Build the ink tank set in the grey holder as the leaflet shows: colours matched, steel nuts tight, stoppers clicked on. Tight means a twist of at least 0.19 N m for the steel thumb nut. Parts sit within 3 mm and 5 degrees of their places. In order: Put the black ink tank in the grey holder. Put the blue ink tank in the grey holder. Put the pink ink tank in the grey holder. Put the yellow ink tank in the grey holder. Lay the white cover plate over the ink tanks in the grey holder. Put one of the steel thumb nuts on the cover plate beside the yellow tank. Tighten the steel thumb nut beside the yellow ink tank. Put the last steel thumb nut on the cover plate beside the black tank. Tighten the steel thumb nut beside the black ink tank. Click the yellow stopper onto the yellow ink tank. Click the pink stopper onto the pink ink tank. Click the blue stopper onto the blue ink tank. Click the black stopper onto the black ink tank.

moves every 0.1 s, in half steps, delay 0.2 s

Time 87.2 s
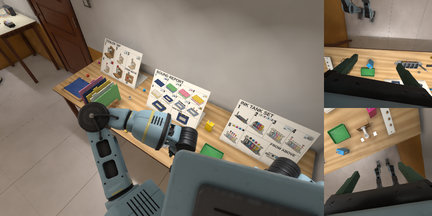C550 R586679295499600500571501429110e630632232 L520681325500600500429500570110e445613337

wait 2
L499500504
L497502508501496498500
L493502512501494498500
L492502516499492497500e485506494
L491504520499492497500e479508494
L488506526500490496500e477514494
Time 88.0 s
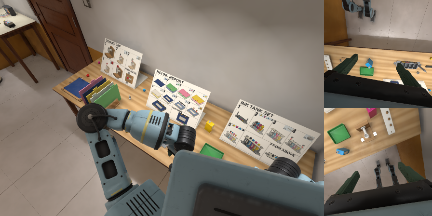C550 R586679295499600500571501429110e630632232 L519681327502600500426501568110e443615336

L485510529500488496500e472520494
L484510531500486496500e472522494
L483514530498484495500e468530495
L482516532498484493500e469534493
L482522532498484493500e469536493
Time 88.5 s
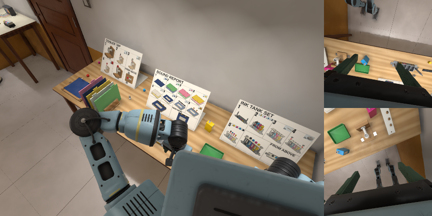C550 R586679295499600500571501429110e630632232 L515684334505600500420505560110e437619335

L482526532496484494500e468544495
L483532528494486493500e470550495
L485536524494486493500e474556497
L490540522494486493500e477558498
L494546517492488493500e484560498
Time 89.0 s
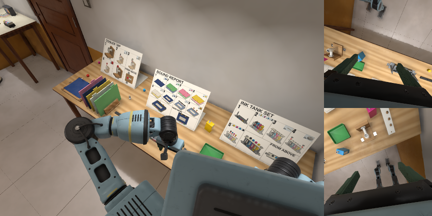C550 R586679295499600500571501429110e631633232 L510691341512599496413513548110e428630333

L500552511490492492500e492564499
L509554505491494495500e499566504
L515558501491496495500e506568507
L524558494489500494500e514580507
L531552490491502495500e522564510
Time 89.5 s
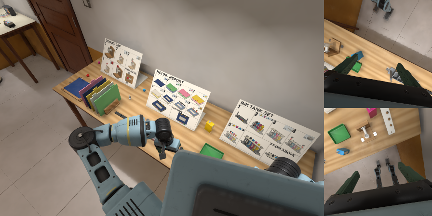C550 R586680295499600500571501429110e630632232 L510705344519598489410522538110e425647333

L540558483492506497500e532558516
L545564476492508499500e540558519
L548554475494510498500e547554517
L552548470496514499500e547548517
L552546468498516499500e557542519
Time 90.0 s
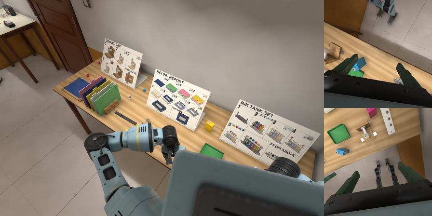C550 R586679295499600500571501429110e630633232 L521720341521596480413528541110e431665337

L555542467501518503500e561536520
L555540467503518503500e563530519
L552534468506520502500e563522519
L548532469506520502500e564514517
L545528472507522505500e564508517
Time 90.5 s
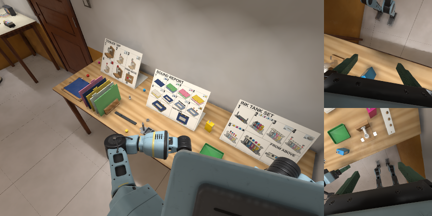C550 R586679295499600500571501429110e630632232 L537733331516596478421525556110e450677343

L541524475509522503500e563502515
L535522479511520504500e559500513
L532518482513518505500e557496513
L529516485513518505500e556492510
L525512490513516505500e548488507
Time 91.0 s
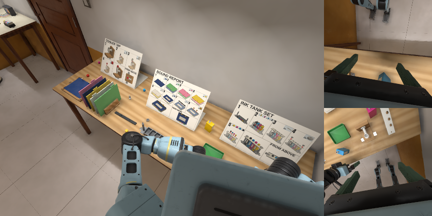C550 R586679295499600500571501429110e630632232 L546739325508598484432517571110e464678346

L522510493511516504500e543488505
L517510495511514504500e538488506
L513508499509512503500e535488504
L513506500509510503500e528490504
L510504502508508503500e523490502
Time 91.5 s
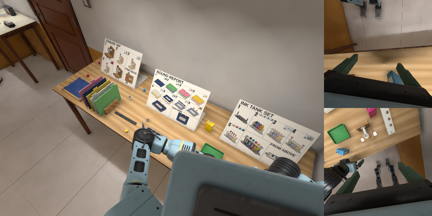C550 R586679295499600500571501429110e630632232 L552742323502600494442506581110e477675348

L506504500506506502500e516492502
hold
L503502499502502501500
hold
L500500500
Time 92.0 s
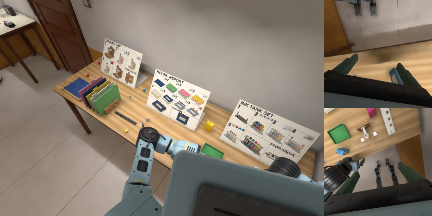C550 R586679295499600500571501429110e630632232 L554743324500600500447500585110e483673349

hold
hold
L490490511500500500488
L476480525500500500464
L461468541
L452462550500500500462
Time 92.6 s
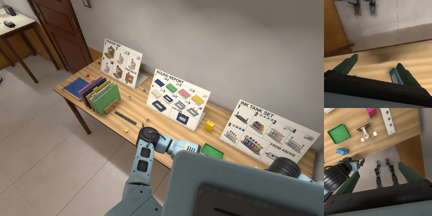C550 R586679295499600500571501429110e630632232 L553741325500600500447500585100e479672350

L451462552501502498500
L456466545500502500482
L466474534
L476482523
L489490513
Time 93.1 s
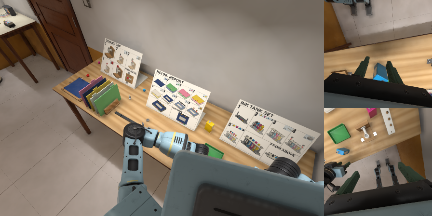C550 R586679295499600500571501429110e630632232 L542733337501600500448500585046e466666350

hold
L500500500
hold
hold
B501502500
B503505501
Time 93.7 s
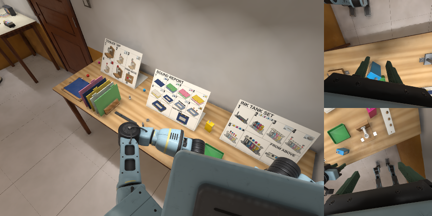C550 R586679295499600500571501429110e630632232 L539730340500600500448500585046e463664350

B506508502
B509512503
B511516504
B513519505
B515521506
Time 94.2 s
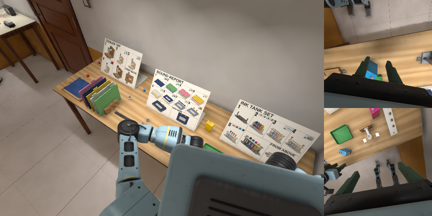C550 R585679300499600500571501430110e630632236 L537730345500600500448500585046e461664354

B517524506
B518527507
B520530508
B522532508
B524534508
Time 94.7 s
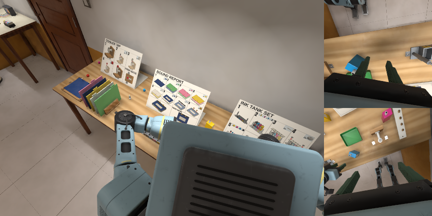C550 R579679319499600500573501432110e626632258 L530730362500600500445500584046e454664370

B525536509
B525537510
B526538510
B526539510
B527540510
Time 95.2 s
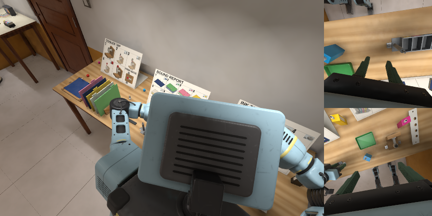C550 R572679342499600500575501434110e621632279 L522730384500600500443500582046e446664387

B527540510
B527539510
B527539510
B526538510
B525537509
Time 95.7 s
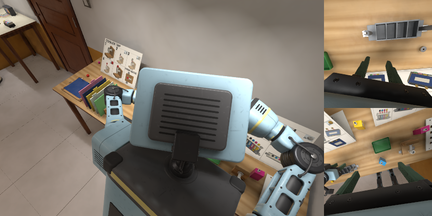C550 R562679370499600500577501437110e613632308 L510730409500600500440500580046e435664409

B525536509
B524535509
B522532508
B520530508
B519527507
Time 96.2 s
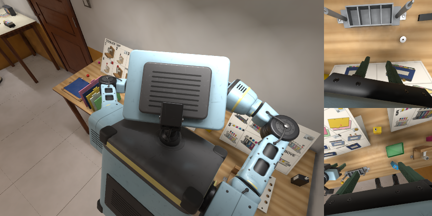C550 R552679395499600500580501439110e605632336 L499730432500600500437500578046e423664430

B517525506
B515522505
B513519505
B511515504
B508512503
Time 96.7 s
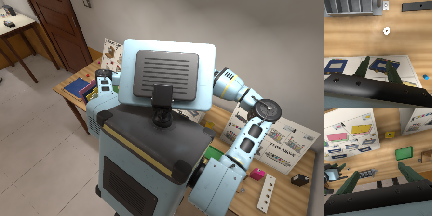C550 R544679413499600500581500442110e598632357 L490730449500600499435500576046e414664447

B506509502
B504506502
hold
hold
hold
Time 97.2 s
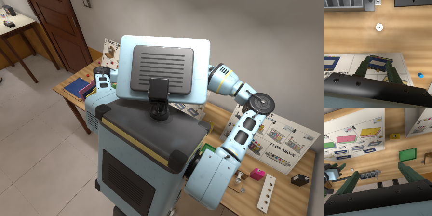C550 R542679418499600500582500442110e596632363 L487730454500600500434500575046e411664451

hold
hold
R503502499
R519506488500498500500
R539512474500498500496
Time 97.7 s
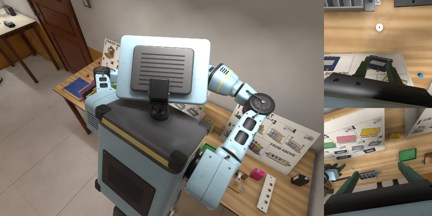C550 R542679418499600500582501442110e596632363 L487730454500600500434500575046e411664451

R562520459500496500500
R581526447500494500493
R593530438500494500500
R598532436498494499497e563520410
R599534434498494499500e557518404
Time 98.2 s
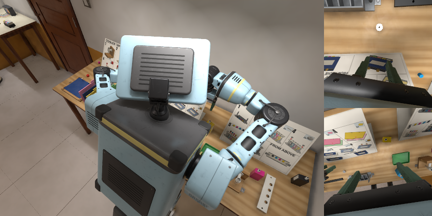C550 R560685407499600500584501446103e611638348 L487730454500600500434500575046e411664451

R598532436500494500497e549522401
R601532435500492500500e542526396
R601532435498492499497e533522399
R601532435498494499500e523520402
R598534436498494499497e517520402
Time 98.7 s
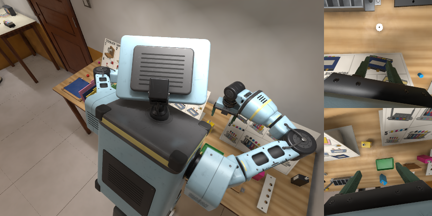C550 R585693391499600500587501451094e622642327 L487730454500600500434500575046e411664451

R600532437500494500500e509516405
R598534436500494500497
R601532435499494497500
R599532434499494497497
R601532435500494500500
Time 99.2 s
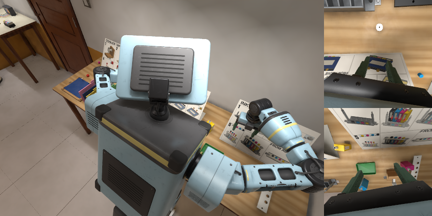C550 R614703373499600500590501456088e626648296 L487730454500600500434500575046e411664451

R601532435500492500497
R601532435500492500500
R598532436499494497497e490502458
R598532436499494497500e491500467
R600532437501494498497e494502476
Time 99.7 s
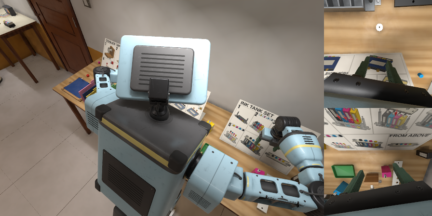C550 R639711357499600500592501462079e624651283 L487730454500600500434500575046e411664451

R599534434500494500500
R599532434500492500497
R601530435501492498500
R600532437499494497500
R589528443499494497500
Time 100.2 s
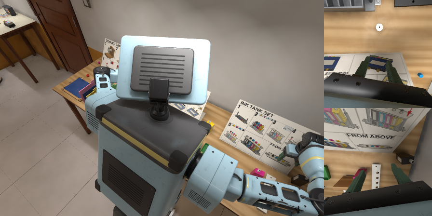C550 R666719340499600500595501468073e623652277 L487730454500600500434500575046e411664451

R577524454501494498497
R558518464500496500507
R538512478
R518506492
hold
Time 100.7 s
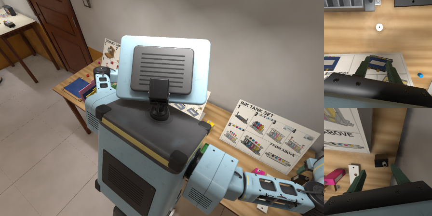C550 R686726327499600500596501472070e624656283 L487730454500600500434500575046e411664451

R500500500
hold
hold
R501522503501514498496
R505546504499526497494e502510518
R503554503498522499500
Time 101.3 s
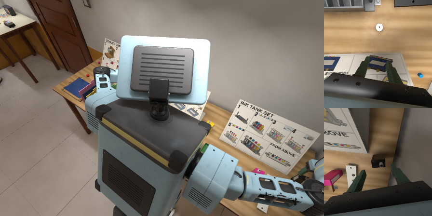C550 R688726326500600500596500472070e624656285 L487730454500600500434500575046e411664451

R503546503500512500500
R502542501
R500536500
R500522500
R500508500500500500503
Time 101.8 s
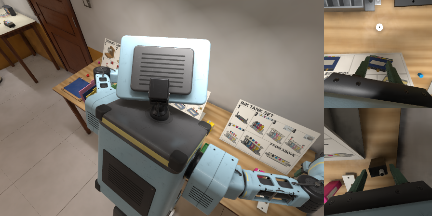C550 R688739327500600500591500458064e625661290 L487730454500600500434500575046e411664451

hold
R500500500500500500463
hold
hold
hold
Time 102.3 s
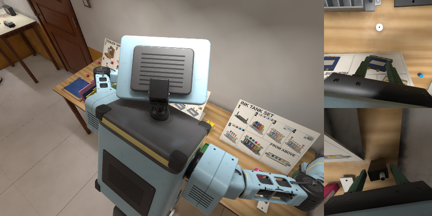C550 R688742327500600500591500458067e625662291 L487730454500600500434500575046e411664451

hold
hold
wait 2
R498478499
R492458504500498500500
R465450519500492500500
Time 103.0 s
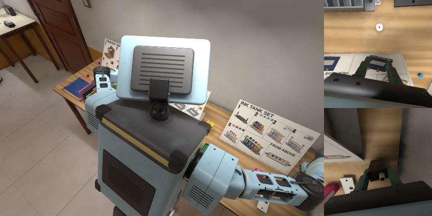C550 R688741327500600500591500458047e625662291 L487730454500600500434500575046e411664451

R436456536500484500500
R414460547500478500500
R403464554502476501500
R400464557501476503500e493480474
R398466556499476502500
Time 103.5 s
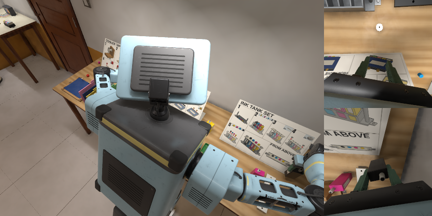C550 R671728336501600500596499472047e623655278 L487730454500600500434500575046e411664451

R398468556499476502500
R399474554499476502500
R398478558501476503500
R395486559501474503500
R396492558499474502500e510498536
